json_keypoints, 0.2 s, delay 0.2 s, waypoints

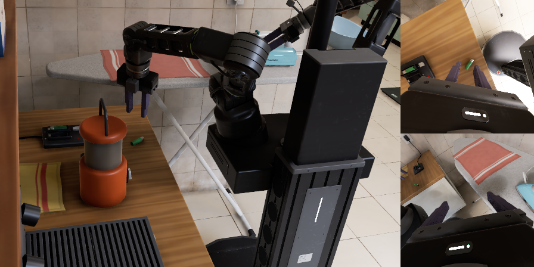R 434 -70 194, 23 72 -66, 92 -37 -9, 110. L 156 453 115, 21 -6 -98, -59 -80 -8, 37. Camera -1152 745 835, 80 -31 -51, -30 -95 10
{"right": {"points": [406.8, -156.7, 273.1, 374.0, -46.0, 200.3, 493.9, -94.7, 188.4]}, "left": {"points": [130.9, 460.8, 231.7, 139.2, 430.2, 112.4, 173.3, 476.2, 116.8]}}

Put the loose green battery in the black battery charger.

{"right": {"points": [407.1, -157.1, 273.2, 374.3, -46.4, 200.4, 494.2, -95.1, 188.4]}, "left": {"points": [130.3, 480.4, 178.3, 120.2, 444.8, 60.6, 167.7, 477.0, 60.8]}}
